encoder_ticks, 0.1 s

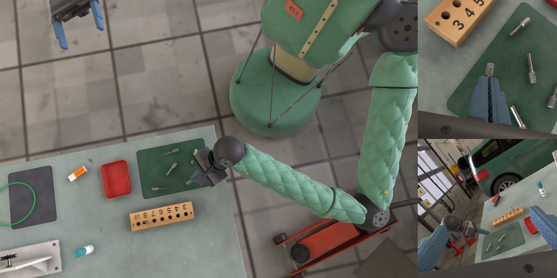R joints 3 66 23 123 -57 47 -14, 635 -430 327, 57 82 -7, 75 -56 -35, 110. L joints 60 33 -62 120 46 -89 -124, 737 11 46, 51 -22 -84, -30 -95 6, 2. Torso joints 551. Camera 783 105 1066, -17 -13 -98, -60 80 0
2078,2795,2312,3442,1401,2584,1888,110,2730,2426,1341,3412,2568,1034,637,2,551

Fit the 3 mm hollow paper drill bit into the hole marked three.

2078,2795,2311,3442,1401,2583,1888,110,2730,2412,1389,3393,2624,999,703,0,551
